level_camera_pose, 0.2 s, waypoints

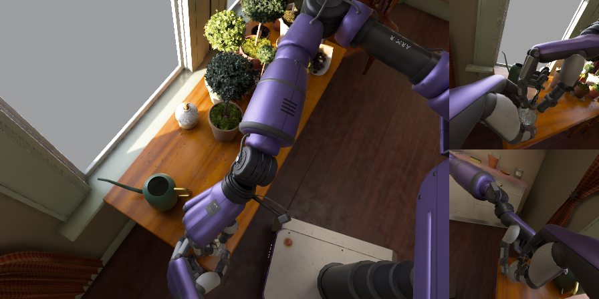R 22 961 128, 10 98 -16, -87 0 -49, 13, tips 26 53 218, 36 107 219, 4 76 129, -17 70 115, -37 68 103. L 17 1022 126, 50 57 65, 79 0 -61, 63, tips 27 -35 218, 42 -124 219, 10 -124 219, -18 -74 99, -39 -73 90. Camera 1062, 5 90 43, 100 -5 0
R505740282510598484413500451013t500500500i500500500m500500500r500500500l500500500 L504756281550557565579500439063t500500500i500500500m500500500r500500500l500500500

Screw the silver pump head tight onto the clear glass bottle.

R505740282509598483411500454000t502517495i499483495m502500495r500501496l500501496 L504756281549557566581500441048t502466493i498515497m500514496l501500500
